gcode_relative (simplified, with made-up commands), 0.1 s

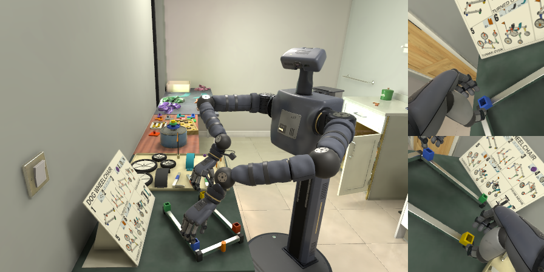R 537 -50 891, -1 0 -100, 100 5 -1, 37, tips 15 21 124, 21 73 125, 4 73 125, -12 73 122, -28 76 110. L 704 202 891, 0 0 -100, -100 -5 0, 37, tips 15 -21 124, 21 -73 125, 4 -73 125, -12 -74 122, -27 -76 109. Base. Camera 1028 875 1523, -44 -83 -35, -89 46 1

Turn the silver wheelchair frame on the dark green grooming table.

T1 G91 G1 X0.5 Y0.4 Z-7.4 A0.0 B0.0 C0.0 S37.2
T2 G91 G1 X0.0 Y0.2 Z-7.4 A0.0 B0.0 C0.0 S37.5
